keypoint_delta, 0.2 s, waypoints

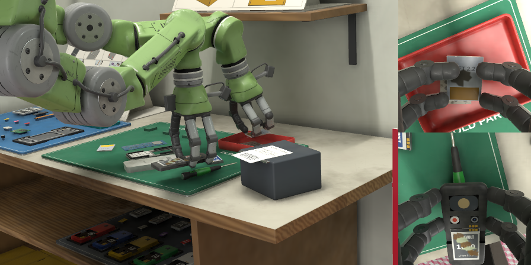R -37 372 1309, 0 100 0, 43 0 -90, 44, tips 18 -30 146, 18 29 146, -18 30 146, -18 -30 146. L 110 380 1507, 27 96 11, 37 0 -93, 14, tips 18 18 128, 18 -12 127, -18 -24 131, -18 23 131. Base. Camera 1245, -2 24 97, 100 7 0

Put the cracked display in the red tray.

R500500500506500487495500513t500514497i500480494m500479494r500520494 L500512500t500500500i500500500m500510496r500490496 B500500500
